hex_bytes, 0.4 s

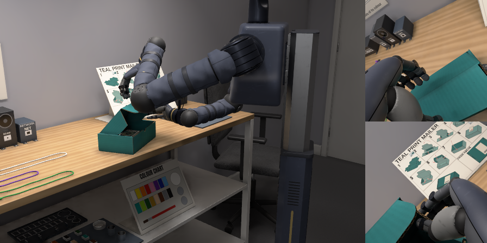R -167 433 1684, -99 10 5, 3 -15 99, 0, tips 15 39 124, 22 54 125, 4 52 125, -12 50 121, -28 50 109. L -188 348 1580, 5 100 -2, 95 -5 -30, 62, tips 15 -9 125, 21 -86 125, 4 -85 125, -13 -85 122, -28 -88 109. Base. Camera 1418, 0 28 96, 100 1 0

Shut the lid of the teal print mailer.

800800800800800800FE88008008008008008008008008008008008008008008008117F480A800800800596800800800800800800800800800800800800800800800800800800
